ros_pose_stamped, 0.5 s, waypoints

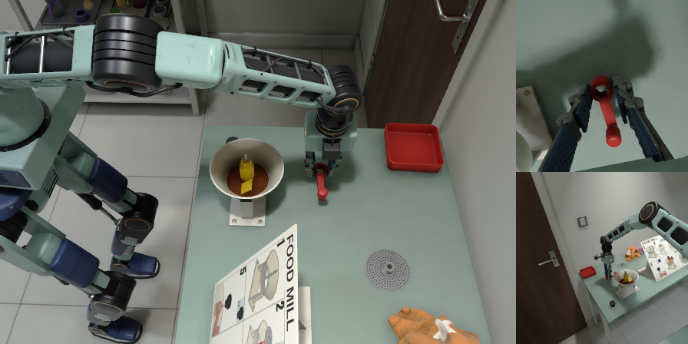R 658 79 56, -3 13 -99, 99 14 -1, 32. Camera 614 -530 888, -9 57 -82, 99 14 -2
pose: {position: {x: 0.6576, y: 0.0787, z: 0.0560}, orientation: {x: -0.656, y: -0.751, z: -0.041, w: 0.055}}
gripper: {position: 0.0322}

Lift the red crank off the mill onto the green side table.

pose: {position: {x: 0.6576, y: 0.0787, z: 0.0300}, orientation: {x: -0.656, y: -0.752, z: -0.041, w: 0.051}}
gripper: {position: 0.0012}
